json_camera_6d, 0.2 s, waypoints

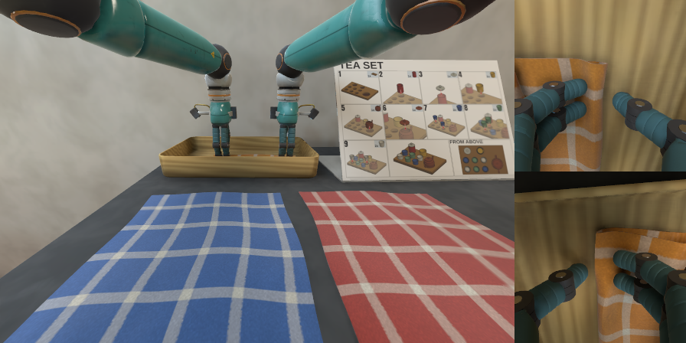R 82 -57 523, 0 89 45, -3 45 -89, 22, tips 0 -20 145, 12 20 147, -12 20 147. L -99 -59 528, 0 88 48, 2 -48 88, 23, tips 0 20 145, 12 -20 147, -12 -20 147. Base. Head 0 23. Camera 974, 0 -92 -39
{"right": {"position": [0.082, -0.057, 0.523], "rotation": [0.999, 0.017, -0.028, -0.033, 0.452, -0.891], "gripper": 0.022, "thumb": [0.000, -0.020, 0.145], "index": [0.012, 0.020, 0.147], "middle": [-0.012, 0.020, 0.147]}, "left": {"position": [-0.099, -0.059, 0.528], "rotation": [-1.000, -0.009, 0.019, 0.021, -0.475, 0.880], "gripper": 0.023, "thumb": [0.000, 0.020, 0.145], "index": [0.012, -0.020, 0.147], "middle": [-0.012, -0.020, 0.147]}, "base": [0.000, 0.000, 0.000], "head": [0.000, 0.399]}

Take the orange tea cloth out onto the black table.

{"right": {"position": [0.081, -0.054, 0.521], "rotation": [1.000, 0.014, -0.020, -0.024, 0.453, -0.891], "gripper": 0.023, "thumb": [0.000, -0.020, 0.146], "index": [0.012, 0.021, 0.147], "middle": [-0.012, 0.019, 0.147]}, "left": {"position": [-0.100, -0.056, 0.525], "rotation": [-1.000, -0.009, 0.019, 0.021, -0.467, 0.884], "gripper": 0.024, "thumb": [0.000, 0.020, 0.145], "index": [0.012, -0.022, 0.148], "middle": [-0.012, -0.020, 0.146]}, "base": [0.000, 0.000, 0.000], "head": [0.000, 0.400]}
